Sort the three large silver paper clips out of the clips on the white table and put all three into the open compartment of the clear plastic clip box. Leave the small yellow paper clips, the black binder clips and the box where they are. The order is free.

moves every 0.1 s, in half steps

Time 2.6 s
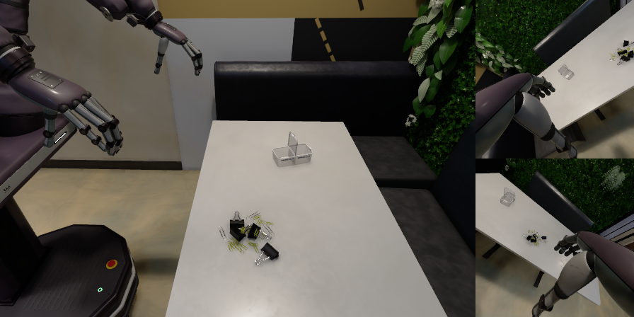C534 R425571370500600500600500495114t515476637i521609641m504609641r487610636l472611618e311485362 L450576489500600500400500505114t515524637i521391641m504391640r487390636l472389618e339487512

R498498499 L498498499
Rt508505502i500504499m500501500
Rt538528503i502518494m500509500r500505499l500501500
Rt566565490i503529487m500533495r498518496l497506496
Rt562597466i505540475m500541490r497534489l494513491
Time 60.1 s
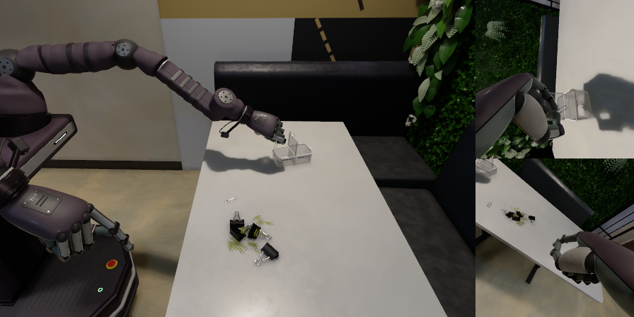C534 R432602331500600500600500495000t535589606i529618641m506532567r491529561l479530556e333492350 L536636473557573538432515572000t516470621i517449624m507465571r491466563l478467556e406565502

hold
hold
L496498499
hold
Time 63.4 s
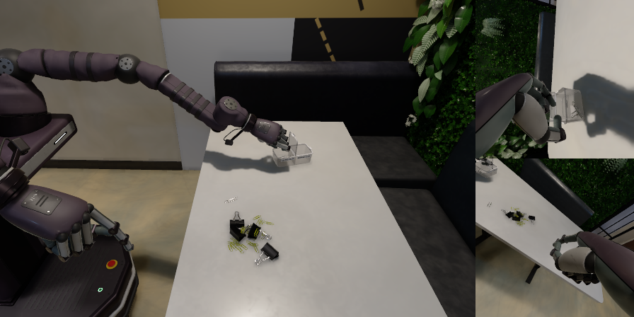C534 R432602331500600500600500495000t535589606i529618641m506532567r491529561l479530556e333492350 L539643473556573539431515571008t516476621i516440623m507465578r491468568l478468561e407576498

Lr500500501
Lm500500501
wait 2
L490478499
L477460492
L460448476497502503500
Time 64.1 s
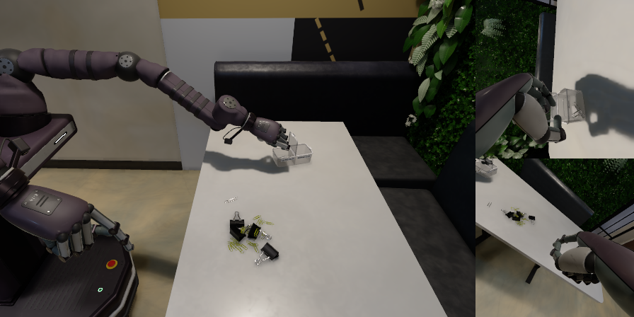C534 R432602331500600500600500495000t535589606i529618641m506532567r491529561l479530556e333492350 L538641473556573539431515571008t516476621i516439623m506465580r491468570l478468562e407573500

L441450457494506511500
L433466441489510520500
L435484436486514529500
L440502435482516534500
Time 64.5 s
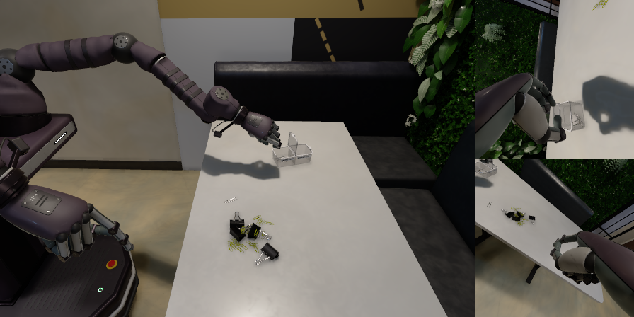C534 R432602331500600500600500495000t535589606i529618641m506532567r491529561l479530556e333492350 L528635464552579532434513574008t516476621i516439623m506465580r491468570l478468562e406559503

L443510436479516537500
L445512437479516537500e494436405
L447508438479516537500
L447508438479516537500
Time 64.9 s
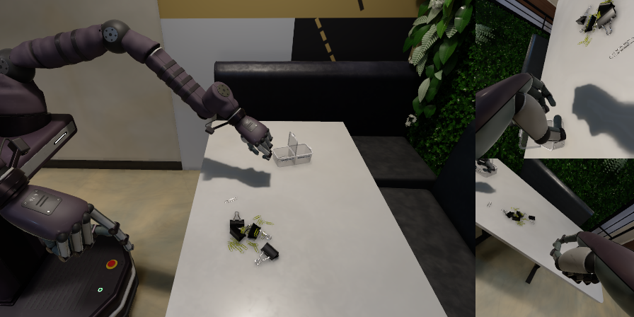C534 R432602331500600500600500495000t535589606i529618641m506532567r491529561l479530556e333492350 L520638454538590520438509578008t516476621i516439623m506465580r491468570l478468562e405548490

L447508438481518538500
L448514436481518538500
L448520436481518538500
L448522436479518537500
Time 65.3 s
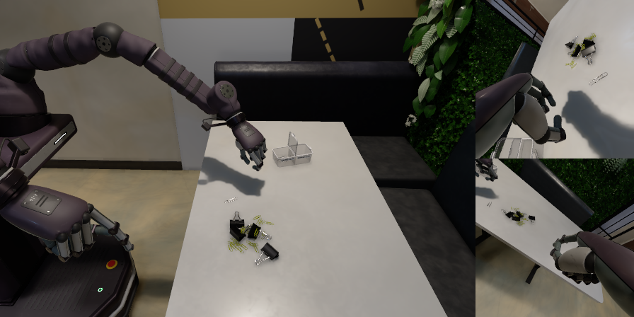C534 R432602331500600500600500495000t535589606i529618641m506532567r491529561l479530556e333492350 L510641441517598505446506584008t516476621i516439623m506465580r491468570l478468562e405549479

L447526438479518537500
L446528435480518535500
L446532435483516532500
L450530441488512523500
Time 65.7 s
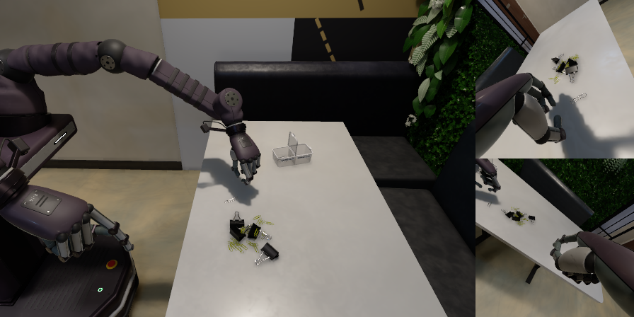C534 R432602331500600500600500495000t535589606i529618641m506532567r491529561l479530556e333492350 L500646429497600493453505588008t516476621i516439623m506465580r491468570l478468562e407561475

L457526452491506514500
L473516468
L484508484497500503500
L493502496
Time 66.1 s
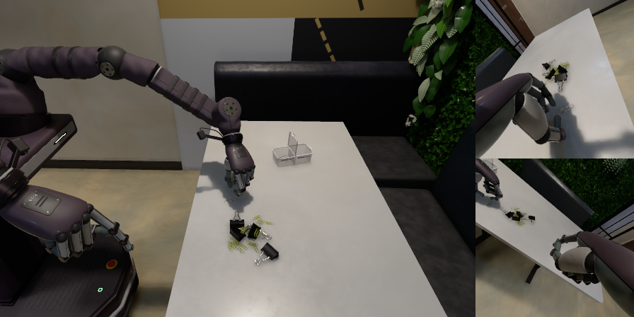C534 R432602331500600500600500495000t535589606i529618641m506532567r491529561l479530556e333492350 L495650422491599490455505589008t516476621i516439623m506465580r491468570l478468562e407563472

hold
hold
hold
L495510490500502500500
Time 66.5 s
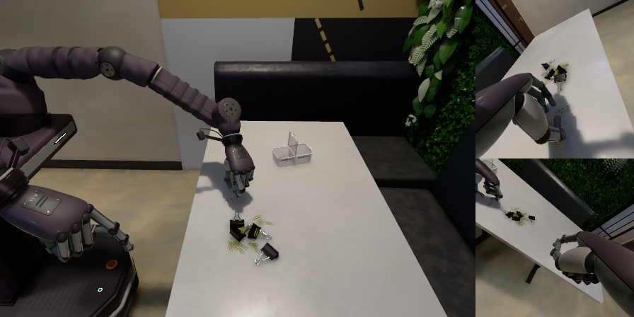C534 R432602331500600500600500495000t535589606i529618641m506532567r491529561l479530556e333492350 L495650422490599489455505589008t516476621i516439623m506465580r491468570l478468562e407563472

L492524480
L492536480
L494536487501502498500
L497534497
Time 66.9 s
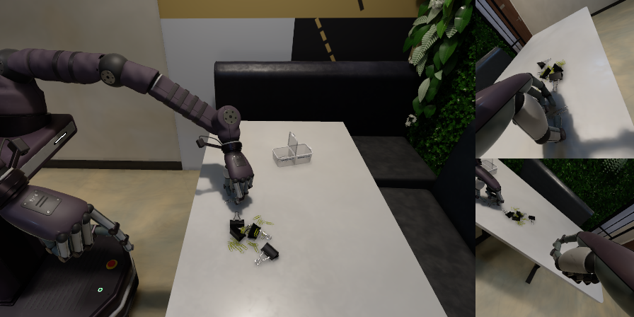C534 R432602331500600500600500495000t535589606i529618641m506532567r491529561l479530556e333492350 L494655419490599490456505590008t516476621i516439623m506465580r491468570l478468562e407568470

L497526501
L497516501
Lt499500501
L496512501
Li500501500
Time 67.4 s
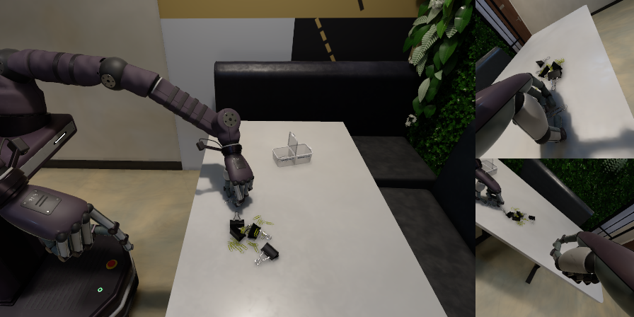C534 R432602331500600500600500495000t535589606i529618641m506532567r491529561l479530556e333492350 L494657419491599490457505590008t517476620i516440623m506465580r491468570l478468562e407571470

Lt499501502
Lt498501502i500501499
Lt499496502i500506500
hold
Lt500496501i501505500
Li501505500
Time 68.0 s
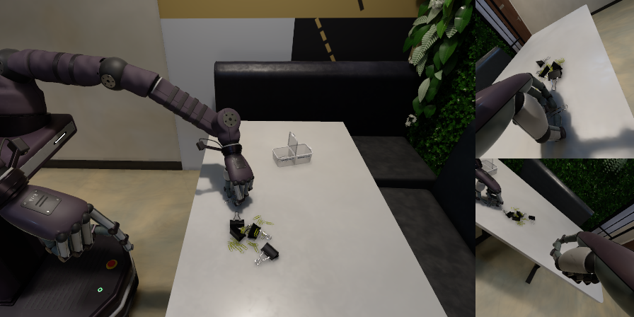C534 R432602331500600500600500495000t535589606i529618641m506532567r491529561l479530556e333492350 L494657419491599490457505590004t517474621i516444623m506465579r491468570l478468562e407571470

hold
Lt499502501i500501499
Lt499499500i500503498m500500499r500500499l500500499
Lt499498500m500500496r500500496l500499497
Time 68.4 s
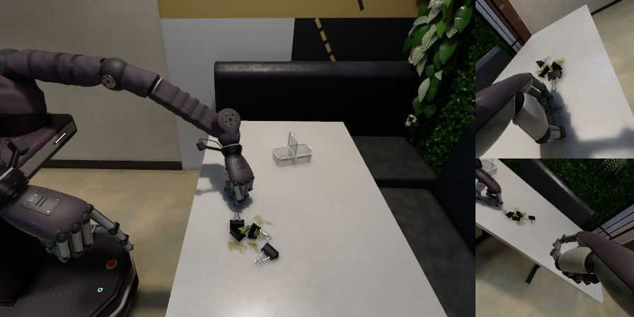C534 R432602331500600500600500495000t535589606i529618641m506532567r491529561l479530556e333492350 L494657419491599490457505590001t517473620i517447622m506465579r491468569l478468562e407571470

L495506502t500498501
L496498501m500500496r500500496l500499497
L496490501t500499501i501503499m500500496r500499497l500499497e501494509
L496482501m500500496r500499497l500499497
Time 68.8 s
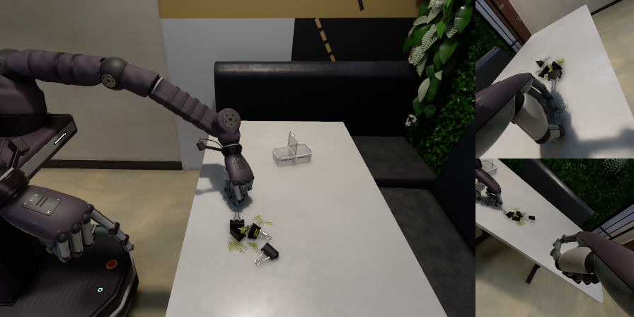C534 R432602331500600500600500495000t535589606i529618641m506532567r491529561l479530556e333492350 L494657419491599490457505590000t517471620i517449622m507465575r491467565l478467558e407570470

L495474502m500499497r500499497
L497466501t500498500i500502500m500499498r500499498
L497464501r500499500
R497498501 L497462501m500500501
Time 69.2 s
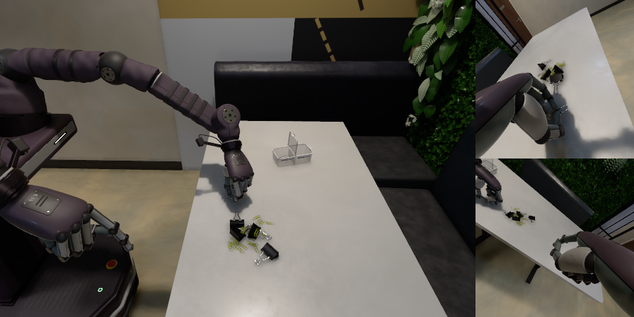C534 R432602331500600500600500495000t535589606i529618641m506532567r491529561l479530556e333492350 L494653419491599490457505590000t517470622i517449623m507464571r491466562l478466556e407566471

L497468503t500498499i500503499r500500501
L497478501
hold
hold
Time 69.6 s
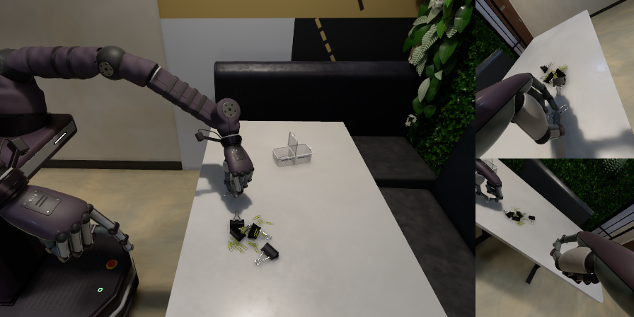C534 R432602331500600500600500495000t535589606i529618641m506532567r491529561l479530556e333492350 L494649419491599490457505590000t517470622i517449623m507464572r491466563l478466556e407563471

hold
hold
L507478515501498498500
L519458532503496492500
L532442549508492484500
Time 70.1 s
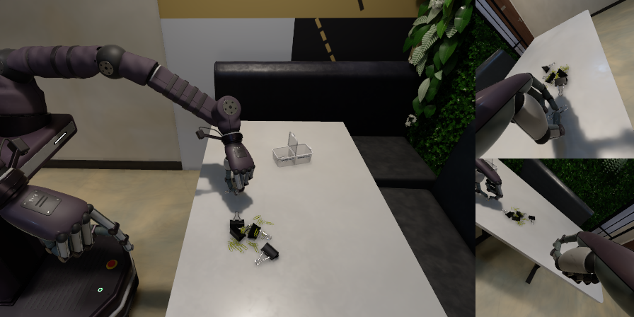C534 R432602331500600500600500495000t535589606i529618641m506532567r491529561l479530556e333492350 L496646421492599490456505590000t517470622i517449623m507464572r491466563l478466556e407561472

L537440559513488473500
L543444565518484466500
L546452571521482463500
L549466574521480463500
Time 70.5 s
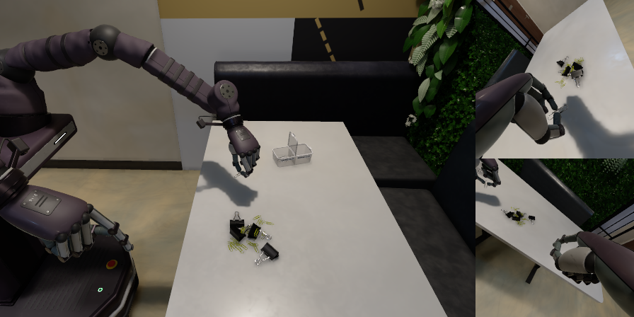C534 R432602331500600500600500495000t535589606i529618641m506532567r491529561l479530556e333492350 L504637431509600499450506586000t517470622i517449623m507464572r491466563l478466556e405548475

L550476576521480463500e492460535
L552486577521480463500e498480550
L553492579522482461500
L554496578522482461500
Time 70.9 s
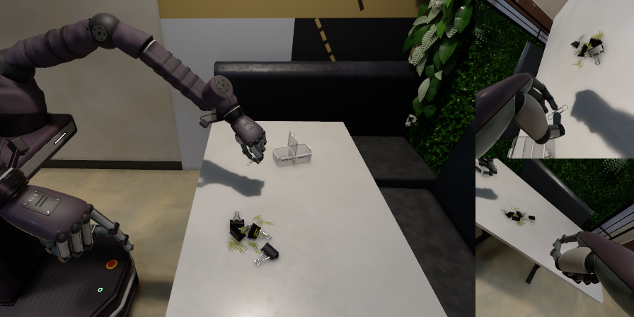C534 R432602331500600500600500495000t535589606i529618641m506532567r491529561l479530556e333492350 L514634444529595512442507581000t517470622i517449623m507464572r491466563l478466556e404542482

L552498577521482463500
L554496578521480463500
L558496579521480463500
L561498582519480462500t500497499
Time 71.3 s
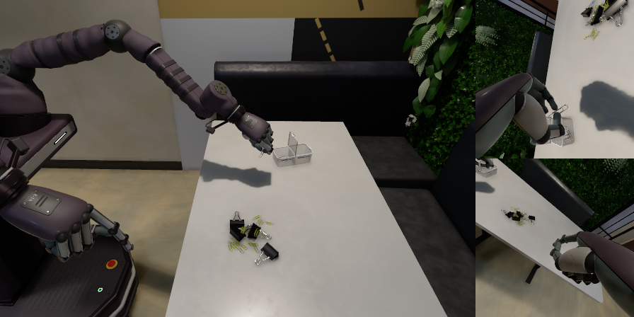C534 R432602331500600500600500495000t535589606i529618641m506532567r491529561l479530556e333492350 L522634455544586525436510576000t517470622i517449623m507464572r491466563l478466556e405551498

L561504582518482466500t500497498
L553510575513488475500i501504499m500500499r500500499
L543512561508494484500
L528510541m500499499l500500499
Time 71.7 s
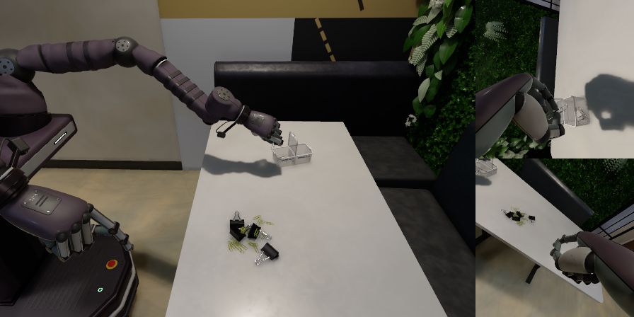C534 R432602331500600500600500495000t535589606i529618641m506532567r491529561l479530556e333492350 L533635470555574538432515571000t517470621i517449624m507464571r491466562l478466556e406565504

Lt500498499i500504498
Lm500500501r500500501l500500501
L501498503l500500501
hold
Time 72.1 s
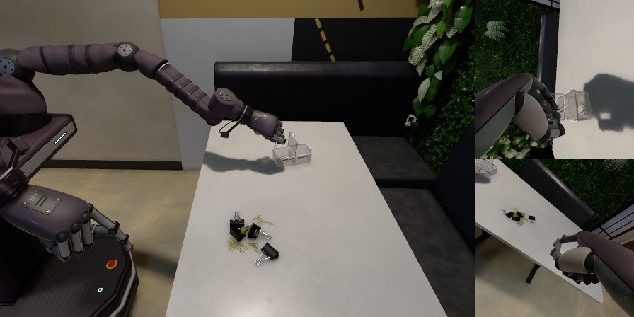C534 R432602331500600500600500495000t535589606i529618641m506532567r491529561l479530556e333492350 L536636472557573538432515571000t517470621i517449624m507464571r491466562l478467556e406568504

hold
hold
L506514502501498498500
L515530505
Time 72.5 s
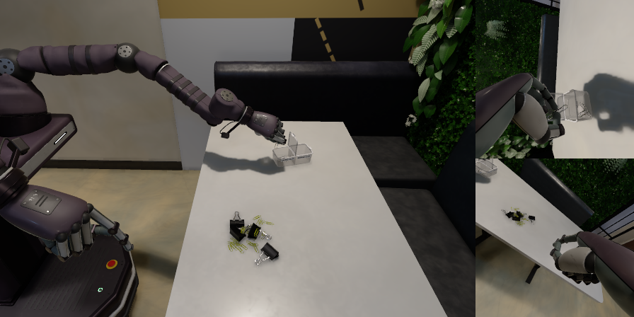C534 R432602331500600500600500495000t535589606i529618641m506532567r491529561l479530556e333492350 L536637473557573539432515571000t517470621i517449624m507464571r491466563l478466556e406569504

L517540506t500499500m500500501r500501501l500500501
L515538505
L508524503
Li501503498m500500501
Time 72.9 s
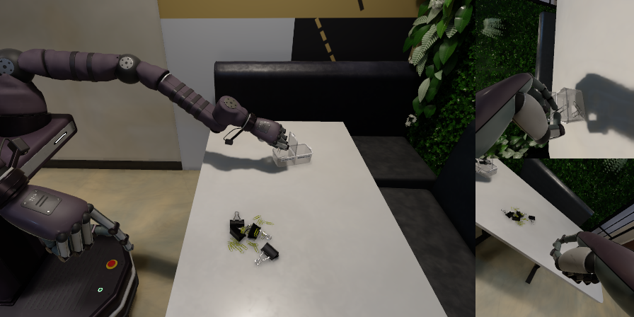C534 R432602331500600500600500495000t535589606i529618641m506532567r491529561l479530556e333492350 L539643473557573539431515571000t517470622i517449624m507465572r491467564l478466557e407576499

L499502502m500500502r500500501
Ll500501501
hold
Lt499498499
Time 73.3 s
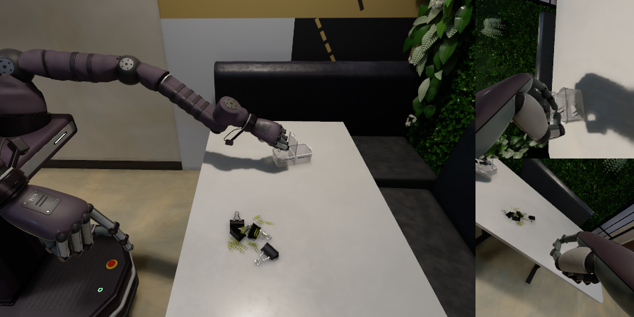C534 R432602331500600500600500495000t535589606i529618641m506532567r491529561l479530556e333492350 L539643473557572539431516571000t517470622i517449624m507465574r491467564l478467558e407577499

Lt500499499i500502499
Lt501500500i500501500l500499499
Lt500502500i500498500
Lt500505500i500495500
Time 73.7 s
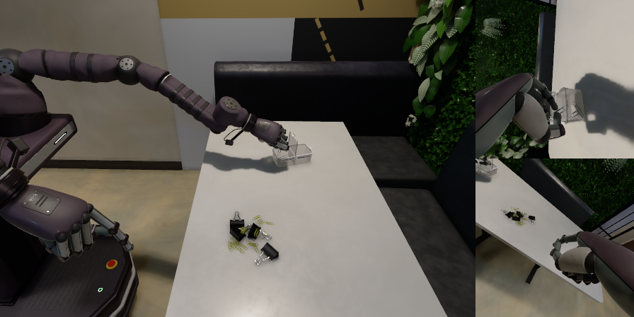C534 R432602331500600500600500495000t535589606i529618641m506532567r491529561l479530556e333492350 L539643473557572539431516571000t517471622i517448624m507465574r491467564l478467557e407577499

Lt499508501i499490499m500500501r500500501l500501501
Lt499504500i499492499m500500504r500501503l500501503
Li499496499m500500505r500501504l500501504
Lr500501504l500501504
